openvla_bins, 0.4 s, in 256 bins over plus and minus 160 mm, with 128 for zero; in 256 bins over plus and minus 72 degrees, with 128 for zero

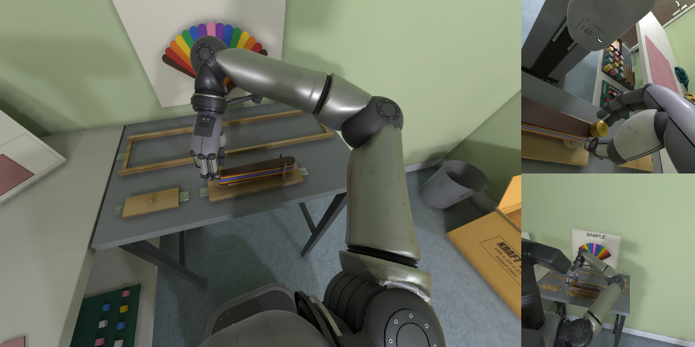R -92 -12 402, 0 61 79, -20 78 -60, 25, tips 13 21 105, 20 58 105, 5 58 105, -8 34 55. Base. Camera 390, 0 -61 -79

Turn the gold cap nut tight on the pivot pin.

127 128 128 128 115 111 36 127 134 128 128 123 128 128 124 128 128 128 128 128 128 128
